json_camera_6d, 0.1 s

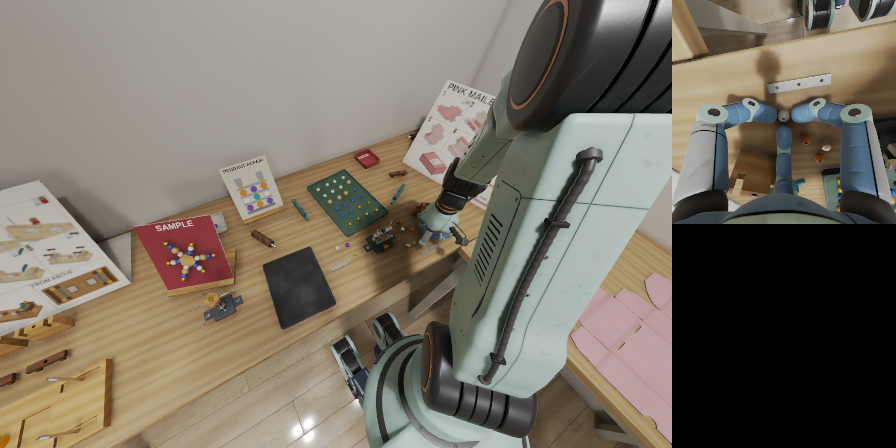R 285 41 699, 1 57 82, -98 -15 11, 19, tips 0 -18 132, 15 9 132, -15 9 132. Base. Head -28 55. Camera 605, 0 -57 -82
{"arm": {"position": [0.285, 0.041, 0.699], "rotation": [-0.191, 0.806, -0.561, -0.982, -0.152, 0.115], "gripper": 0.019, "thumb": [0.000, -0.018, 0.132], "index": [0.015, 0.009, 0.132], "middle": [-0.015, 0.009, 0.132]}, "base": [0.000, 0.000, 0.000], "head": [-0.488, 0.961]}

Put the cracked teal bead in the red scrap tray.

{"arm": {"position": [0.285, 0.033, 0.686], "rotation": [-0.190, 0.805, -0.562, -0.982, -0.152, 0.115], "gripper": 0.020, "thumb": [0.000, -0.017, 0.132], "index": [0.016, 0.009, 0.133], "middle": [-0.015, 0.009, 0.133]}, "base": [0.000, 0.000, 0.000], "head": [-0.488, 0.961]}
